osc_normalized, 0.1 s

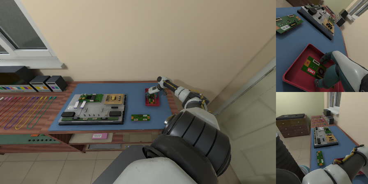R 361 -575 27, 4 -5 -100, 78 63 0, 60, tips 14 8 124, 24 83 125, 6 84 126, -10 43 56, -22 42 51. Base. Head -46 46. Camera 50 -64 713, 48 -50 -72, -72 -70 0

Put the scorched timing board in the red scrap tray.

[0.000, 0.000, 0.000, 0.000, 0.000, 0.000, -0.36, 0.003, 0.007, 0.000, 0.000, 0.000, 0.000, 0.000, 0.000, 0.000, 0.000, -0.006, 0.014, 0.000, -0.004, 0.008, 0.000, 0.000, 0.000, 0.000, 0.000]
